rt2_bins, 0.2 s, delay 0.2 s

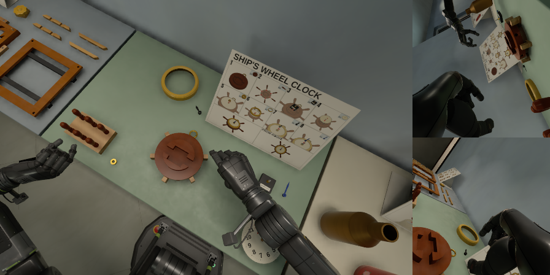R 423 72 204, 28 50 -82, 39 72 57, 29, tips 15 16 124, 15 77 126, 6 44 74, -10 40 66, -22 39 60. L 248 477 184, 97 12 -19, -16 97 -18, 22, tips 15 -21 124, 15 -72 125, 6 -44 75, -10 -40 66, -22 -39 60. Base. Camera 285 68 788, 30 11 -95, 49 -87 6

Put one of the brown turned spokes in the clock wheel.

0 128 128 128 128 128 128 178 128 128 128 128 128 128 128 128 128 128 128 128 128 128 128 126 130 126 137 122 124 197 128 128 128 128 128 128 128 128 128 128 128 128 128 128 128 128 128 128
